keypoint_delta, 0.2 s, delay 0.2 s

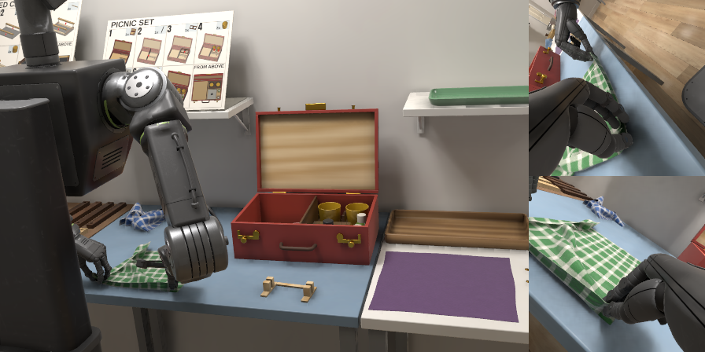R -277 647 1283, -24 93 27, 5 -26 96, 0, tips 13 34 105, 20 39 104, 6 40 107, -8 36 47, -18 35 43. L -482 648 1345, 6 98 17, -95 0 31, 13, tips 13 -27 104, 21 -52 106, 5 -54 105, -8 -34 52, -18 -34 46. Base. Camera 1468, -2 29 96, 100 8 0

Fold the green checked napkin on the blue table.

R500500500t503525489i496490495m497487492r500499499l501499501 L500500500483500505517500494t500510500i499491499m500492500r500500504l501501503 B500500500
